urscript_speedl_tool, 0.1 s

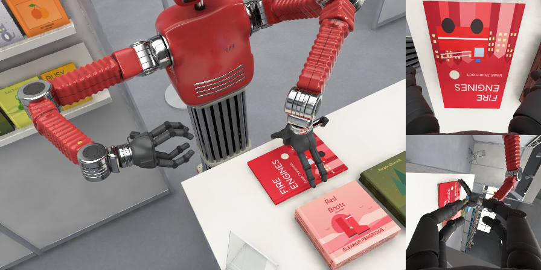R -146 625 521, 90 24 36, 15 -95 28, 35, tips 18 -26 147, 18 25 146, -18 25 146, -18 -25 146. L 159 798 552, 0 100 0, 40 0 -92, 126, tips 18 101 127, 18 -102 129, -18 -102 129, -18 102 129. Camera 842, -12 75 65, 99 16 0

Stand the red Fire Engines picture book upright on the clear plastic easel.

speedl(in_tool([0.000, 0.000, 0.000, 0.00, 0.00, 0.00]), a=5) # right
rq_move(183) # right
set_thumb([0.000, 0.000, 0.000]) # right
set_index([0.000, 0.000, 0.000]) # right
set_middle([0.000, 0.000, 0.000]) # right
set_ring([0.000, 0.000, 0.000]) # right
speedl(in_tool([0.000, 0.000, 0.036, 0.00, 0.00, 0.00]), a=5) # left
rq_move(0) # left
set_thumb([0.000, 0.000, 0.000]) # left
set_index([0.000, 0.000, 0.000]) # left
set_middle([0.000, 0.000, 0.000]) # left
set_ring([0.000, 0.000, 0.000]) # left
